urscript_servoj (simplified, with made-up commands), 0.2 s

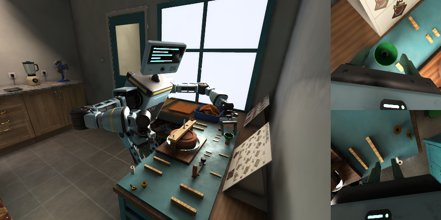R joints 125 91 -95 125 -88 92 49, 361 -439 147, -1 1 -100, -26 -97 -1, 30. L joints 123 27 -112 68 -68 47 -21, 683 141 97, 28 -38 -88, -81 -59 0, 86. Torso joints 392. Base. Camera 800 -944 651, -49 79 -35, 85 53 1
right: servoj([2.1833, 1.5894, -1.6505, 2.1754, -1.5379, 1.6098, 0.8493])
right: rq_move(186)
left: servoj([2.1515, 0.4791, -1.9509, 1.1921, -1.1904, 0.8238, -0.3626])
left: rq_move(57)
set_torso([0.392])
set_base([0.000, 0.000, 0.0000])

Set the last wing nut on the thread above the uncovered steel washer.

right: servoj([2.1266, 1.6637, -1.6636, 2.0904, -1.5841, 1.5538, 0.6895])
